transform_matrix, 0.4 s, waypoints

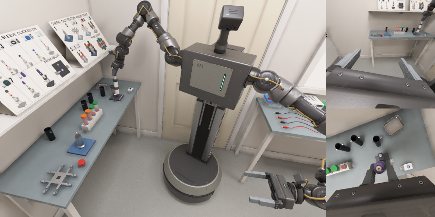R 166 -728 233, 13 -41 -90, -95 -31 0, 29. L 511 352 230, 31 -93 -20, -94 -27 -20, 110. Base. Camera 972 235 828, -67 -42 -61, -55 83 4
right matrix: 0.281 -0.951 0.131 0.166 -0.860 -0.310 -0.406 -0.728 0.426 0.001 -0.905 0.233; gripper: 0.029
left matrix: -0.137 -0.941 0.309 0.511 -0.250 -0.269 -0.930 0.352 0.959 -0.205 -0.198 0.230; gripper: 0.110
base: 0.000 0.000 0.000

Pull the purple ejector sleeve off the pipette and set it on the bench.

right matrix: 0.281 -0.951 0.132 0.167 -0.861 -0.311 -0.403 -0.729 0.424 0.000 -0.906 0.294; gripper: 0.000
left matrix: -0.137 -0.941 0.309 0.511 -0.251 -0.269 -0.930 0.350 0.958 -0.205 -0.199 0.230
base: 0.000 0.000 0.001
